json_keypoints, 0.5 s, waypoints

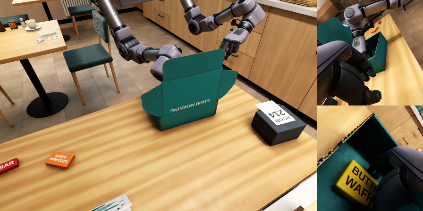R 599 -141 20, 20 -6 -98, 30 95 0, 69, tips 15 4 125, 24 88 126, 5 88 126, -11 41 61, -27 38 56. L 533 141 133, 2 -31 -95, -5 95 -31, 26, tips 15 -26 125, 22 -67 125, 5 -67 126, -11 -40 66, -27 -38 59. Base. Camera 1019 -598 567, -62 44 -66, 61 79 -4
{"right": {"points": [575.7, -133.6, 137.3, 585.9, -183.2, 19.8, 613.0, -98.7, 20.0], "thumb": [14.7, 4.4, 124.6], "index": [24.3, 88.4, 125.6], "middle": [5.0, 87.7, 125.5], "ring": [-11.5, 40.7, 60.7], "little": [-27.3, 38.3, 55.5]}, "left": {"points": [530.9, 178.1, 246.7, 531.5, 162.9, 125.5, 534.0, 119.4, 139.6], "thumb": [15.3, -26.4, 124.8], "index": [22.3, -66.8, 124.9], "middle": [5.0, -67.5, 125.7], "ring": [-11.3, -40.1, 66.0], "little": [-27.1, -37.9, 59.2]}, "base": [0.0, 0.0, 0.000]}

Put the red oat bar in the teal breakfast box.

{"right": {"points": [575.0, -138.0, 201.4, 586.3, -183.1, 82.3, 613.1, -99.2, 85.7], "thumb": [14.7, 5.1, 124.6], "index": [24.6, 89.0, 125.6], "middle": [5.0, 88.2, 125.5], "ring": [-11.5, 39.7, 65.7], "little": [-27.3, 37.6, 58.7]}, "left": {"points": [530.9, 177.8, 246.9, 531.4, 162.7, 125.6, 534.0, 119.1, 139.8], "thumb": [15.3, -26.9, 124.8], "index": [21.8, -67.0, 124.9], "ring": [-11.3, -40.1, 65.9], "little": [-27.2, -37.9, 59.3]}, "base": [0.1, 0.0, 0.000]}
